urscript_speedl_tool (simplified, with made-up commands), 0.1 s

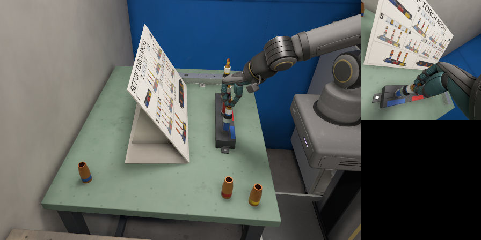R 144 474 645, -1 100 0, -69 0 72, 2, tips 11 32 104, 20 46 105, 6 49 106. Base. Camera 627, 0 64 77, 100 0 0

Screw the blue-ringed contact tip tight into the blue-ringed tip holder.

speedl(in_tool([0.004, 0.002, 0.000, -0.02, 0.00, 1.93]), a=5)
rq_move(255)
set_thumb([0.000, 0.000, 0.000])
set_index([0.000, 0.000, 0.000])
set_middle([0.000, 0.000, 0.000])
set_base([0.000, 0.000, 0.00])
